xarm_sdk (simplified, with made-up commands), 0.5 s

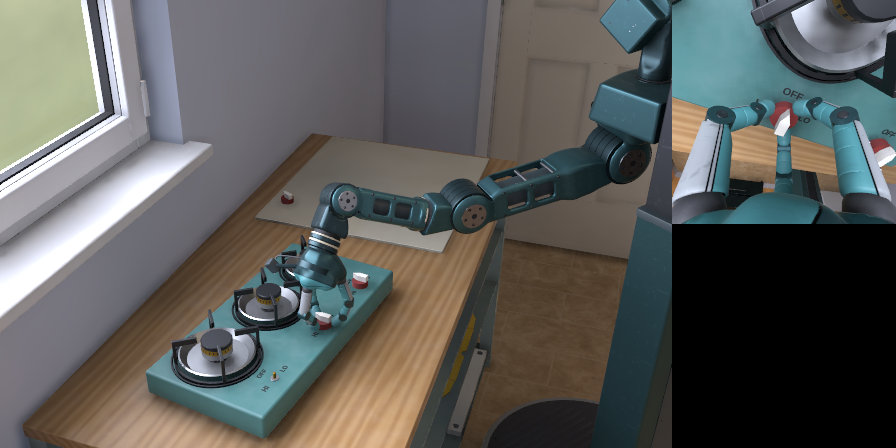R 226 635 77, -1 -1 -100, 36 -93 0, 28, tips 0 -21 151, 18 10 151, -22 13 152. Base. Camera -842 1302 1004, 73 -48 -49, -55 -83 -1
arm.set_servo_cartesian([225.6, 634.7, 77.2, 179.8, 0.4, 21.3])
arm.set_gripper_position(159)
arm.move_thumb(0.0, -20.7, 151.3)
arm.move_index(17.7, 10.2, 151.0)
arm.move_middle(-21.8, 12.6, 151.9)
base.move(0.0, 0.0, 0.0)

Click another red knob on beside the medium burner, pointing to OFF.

arm.set_servo_cartesian([236.9, 631.5, 120.4, 180.7, 0.1, 19.8])
arm.set_gripper_position(218)
arm.move_thumb(0.0, -26.8, 151.3)
arm.move_index(23.4, 13.6, 151.2)
arm.move_middle(-27.1, 14.9, 151.5)
